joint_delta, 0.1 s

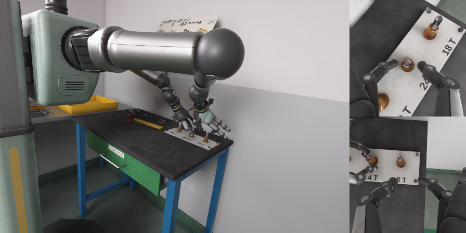R joints 110 82 -120 124 -47 -24 -156, 546 -377 887, 61 5 -79, 14 -99 4, 38, tips 0 -29 145, 23 100 132, 0 27 146, -23 102 129. L joints 92 -11 -114 68 -35 -7 -158, 609 -257 827, 36 -48 -80, -85 -53 -6, 37, tips 0 28 145, 23 -102 130, 0 -27 147, -23 -102 129. Torso joints 665. Base. Camera -204 -759 1153, 76 59 -25, 63 -77 11

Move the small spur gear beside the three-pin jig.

R500500500500500500500501t500500500i500504496m500500500r500500501 L503501502504498500502499t500500500i500500499m500501500r500500500 B500500500
